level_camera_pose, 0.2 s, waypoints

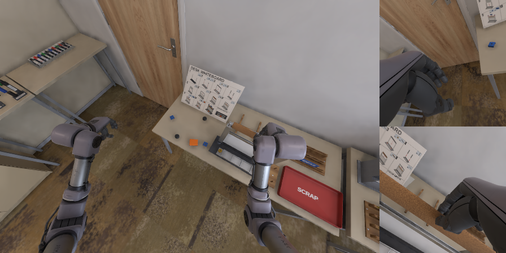R 344 565 234, 0 100 7, 49 -7 87, 0, tips 15 40 124, 21 53 126, 5 53 124, -12 43 56, -28 40 51. L -401 599 278, 0 100 1, 0 1 -100, 33, tips 15 -22 124, 23 -71 126, 5 -71 126, -11 -40 66, -27 -38 59. Base. Head 0 63. Camera 885, 0 89 45, 100 0 0
R586641309500600507549493587000t500500500i500500500m500500500r500500500l500500500 L400650319500600501500501400033t500500500i500500500m500500500r500500500l500500500 B500500500 E500500

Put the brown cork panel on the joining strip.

R586644309t505526488i499482492m500490495 L400650319500600501500501400034t500501500i500501500
